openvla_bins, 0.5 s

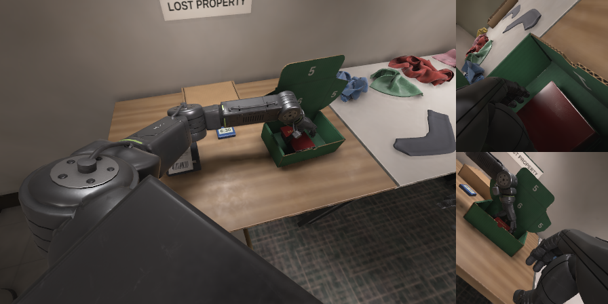R 462 133 350, -10 23 97, -25 -95 20, 34, tips 12 16 104, 18 63 105, 3 62 105, -11 63 102, -23 64 92. L 277 -53 660, 4 55 83, -96 25 -13, 81, tips 13 16 100, 17 -94 102, 3 -94 103, -10 -95 100, -23 -91 84. Base. Head 35 55. Camera 549, 0 -57 -82

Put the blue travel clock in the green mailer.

128 128 128 128 128 128 107 128 128 128 128 128 128 128 128 128 128 128 128 128 128 128 104 105 69 130 127 126 255 128 128 128 128 128 128 128 128 128 128 128 128 128 128 128 128 128 128 128 128
